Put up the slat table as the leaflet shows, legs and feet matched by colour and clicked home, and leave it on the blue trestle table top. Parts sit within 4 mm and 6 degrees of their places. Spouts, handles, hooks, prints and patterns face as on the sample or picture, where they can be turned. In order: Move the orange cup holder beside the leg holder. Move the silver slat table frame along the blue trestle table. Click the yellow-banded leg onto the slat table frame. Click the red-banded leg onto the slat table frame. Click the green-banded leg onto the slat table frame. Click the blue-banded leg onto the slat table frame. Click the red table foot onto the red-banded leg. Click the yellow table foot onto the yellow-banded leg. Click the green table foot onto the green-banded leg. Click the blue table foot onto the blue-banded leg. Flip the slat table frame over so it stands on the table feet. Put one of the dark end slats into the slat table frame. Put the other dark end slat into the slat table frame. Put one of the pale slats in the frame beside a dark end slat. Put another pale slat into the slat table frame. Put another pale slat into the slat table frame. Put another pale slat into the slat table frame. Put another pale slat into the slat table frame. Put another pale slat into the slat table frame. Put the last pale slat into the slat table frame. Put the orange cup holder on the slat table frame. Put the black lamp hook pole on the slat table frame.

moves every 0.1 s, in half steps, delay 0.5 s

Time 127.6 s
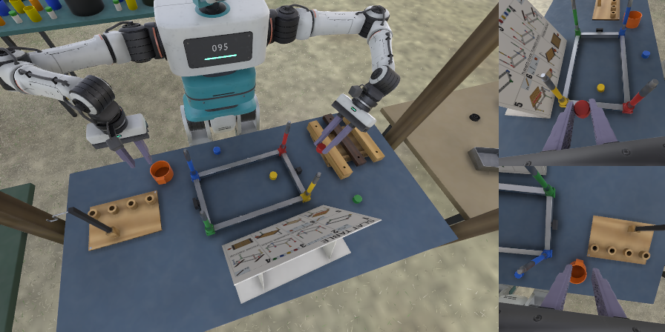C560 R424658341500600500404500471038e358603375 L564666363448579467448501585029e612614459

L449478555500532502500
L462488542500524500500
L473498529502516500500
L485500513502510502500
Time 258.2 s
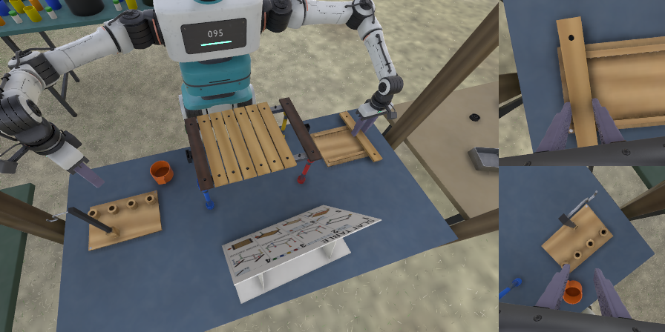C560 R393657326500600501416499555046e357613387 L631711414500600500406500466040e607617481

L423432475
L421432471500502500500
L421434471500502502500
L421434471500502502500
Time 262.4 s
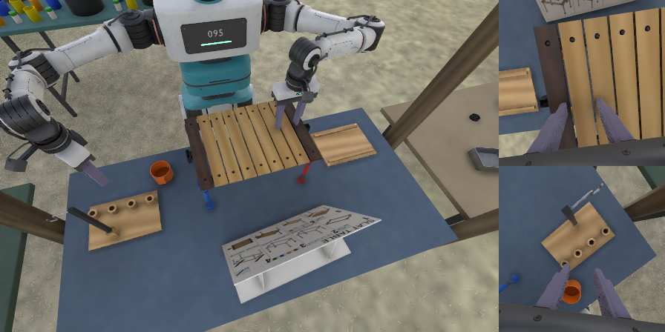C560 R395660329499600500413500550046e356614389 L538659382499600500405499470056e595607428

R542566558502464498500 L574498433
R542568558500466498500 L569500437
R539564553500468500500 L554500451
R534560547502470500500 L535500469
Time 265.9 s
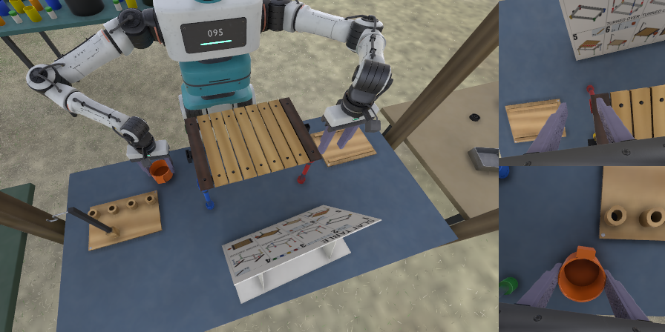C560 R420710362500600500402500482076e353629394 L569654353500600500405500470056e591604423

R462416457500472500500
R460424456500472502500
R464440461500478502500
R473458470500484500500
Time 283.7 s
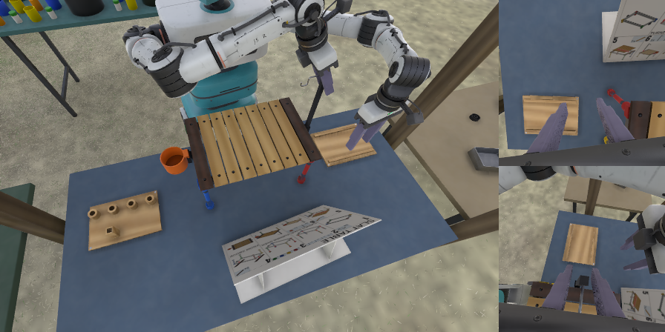C560 R562622386546588514530500405036e463588357 L592654358500600499411500454056e601604431

hold
hold
hold
hold
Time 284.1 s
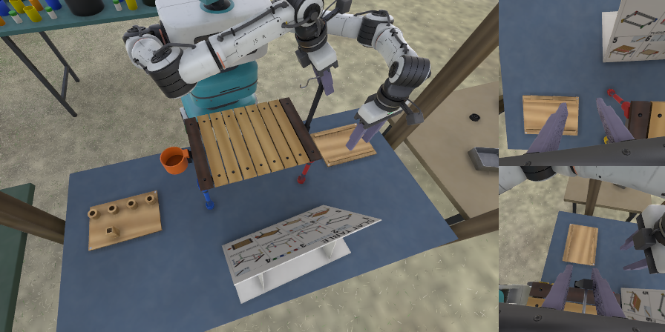C560 R562622386546588514530500404036e463588356 L591654358500600499411500454056e601604431

hold
hold
hold
hold
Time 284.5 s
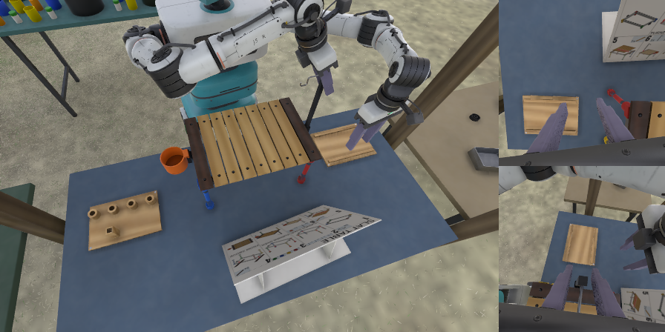C560 R562622386546588514530500404036e463589356 L591654358500600499411500454056e601604431

hold
hold
hold
hold
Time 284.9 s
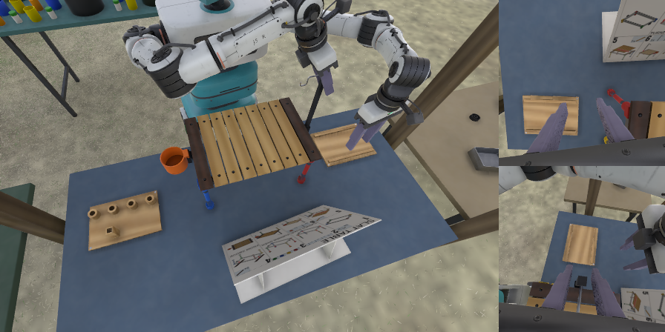C560 R562622386546588514530500404036e463589356 L591654358500600499411500454056e601604431

hold
hold
hold
hold
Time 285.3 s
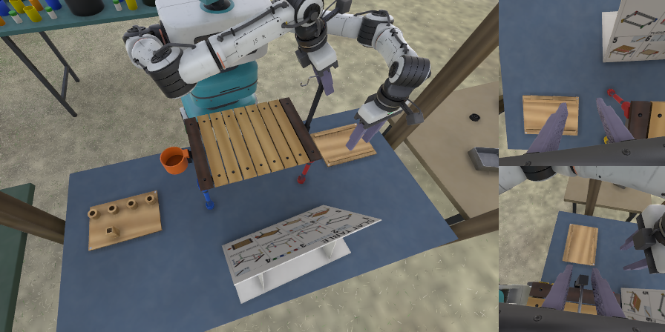C560 R562622386546588514530500404036e463589356 L591654358500600499411500454056e601604431

hold
hold
hold
hold
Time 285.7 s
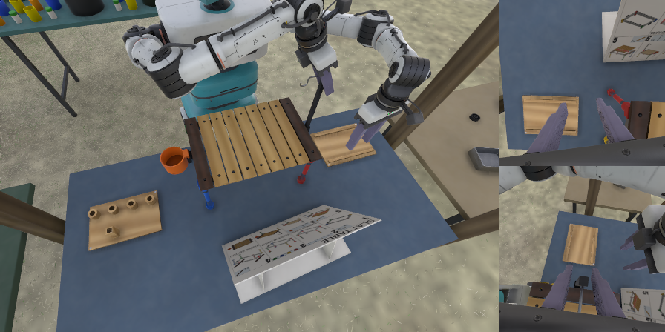C560 R562622386546588514530500404036e463589356 L591654358500600499411500454056e601604431

hold
hold
hold
hold
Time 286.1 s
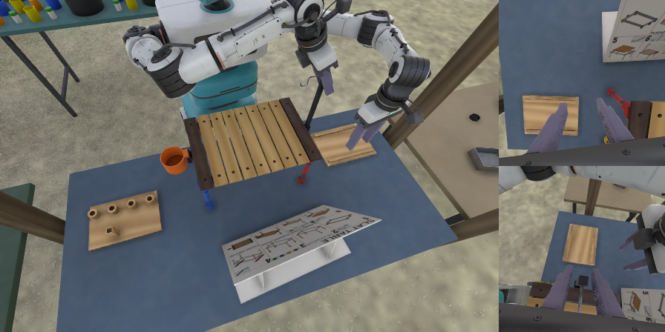C560 R562622386546588514530500404036e463589356 L591654358500600499411500454056e601604431

hold
R500488500e498488504 L500482500
R500474500e501480508 L500464500
R500458500e505476514 L498446500
R500448500e506474518 L500440500e490462497
R500436500 L500450500e490462499
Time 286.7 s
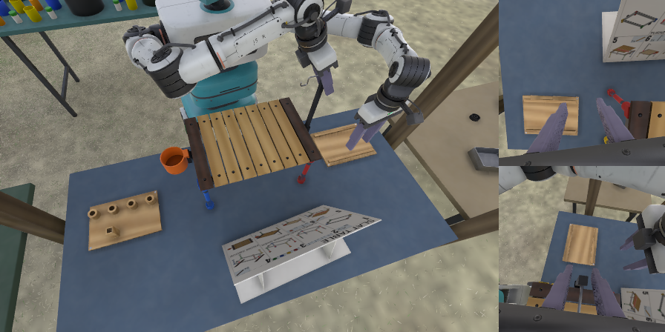C560 R562622386546588514530500404036e463589356 L591654358500600499411500454056e601604431

R498428502 L500466500e492470501
R491428509 L500484500
R480434518
R468434525 L500500500
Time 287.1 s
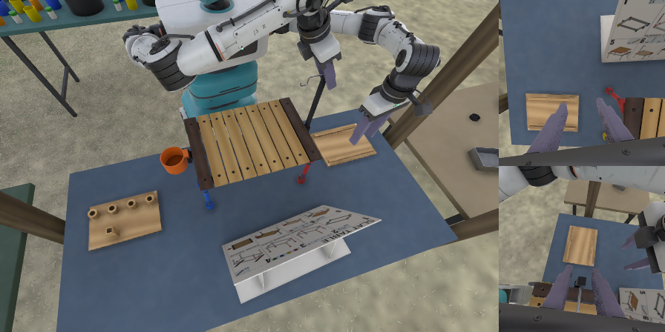C560 R562615386546588514530500404036e463585358 L591645358500600499411500454056e600601430

R463430530
R463434530
R465446529
R474460520
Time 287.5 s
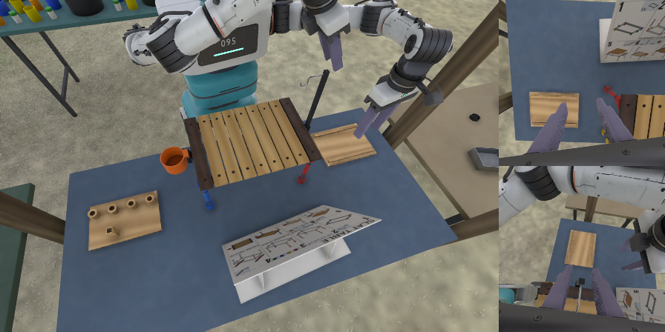C560 R560600388546588514530500405036e464577363 L591639358500600500411500454056e599594429

R483474514
R491488507
R498496502
hold
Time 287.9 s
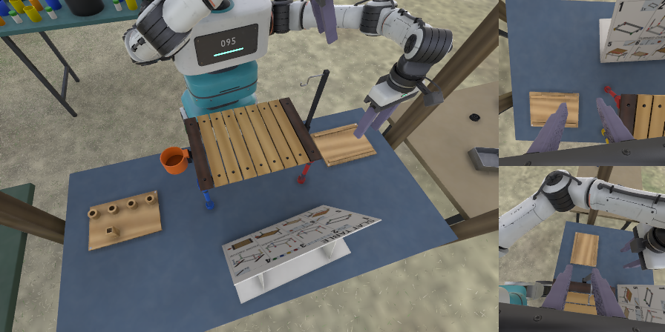C560 R552586394546588514529500404036e462570367 L591639358500600499411500454056e599594429

hold
hold
hold
hold
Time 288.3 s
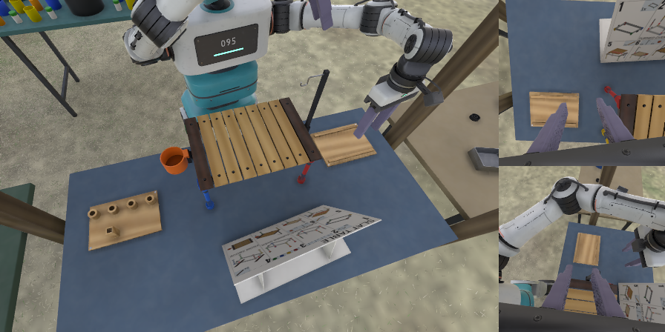C560 R549581397546588514530500404036e460567369 L591639358500600499411500454056e599594429

L500500502
hold
hold
hold
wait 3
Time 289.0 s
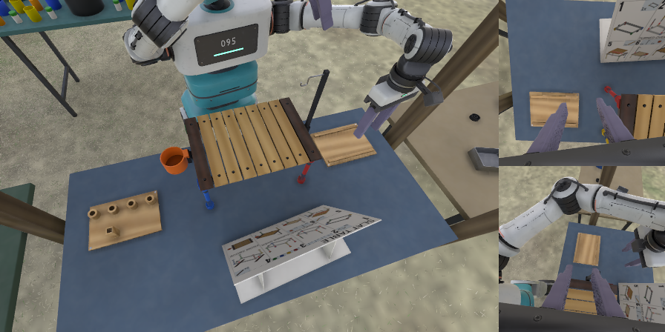C560 R549581397546588514530500404036e460567369 L591639358500600499411500454056e599594430

hold
hold
hold
hold
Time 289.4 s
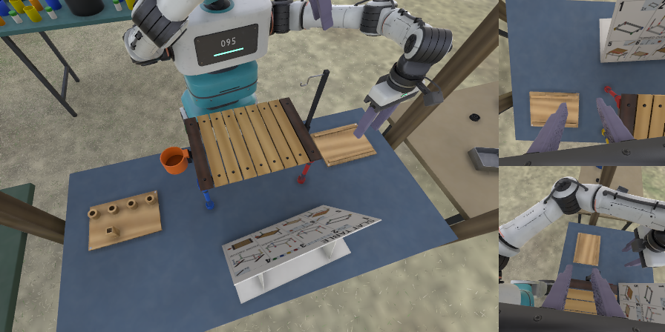C560 R549581397546588514530500404036e460567369 L591639358500600499411500454056e599594430

hold
hold
hold
hold
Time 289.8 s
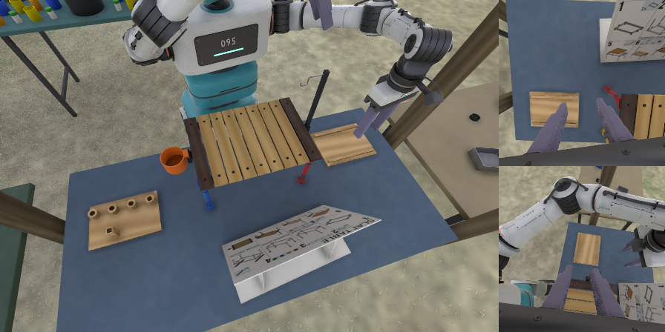C560 R549581397546588514530500404036e460567369 L591639358500600499411500454056e599594430

done
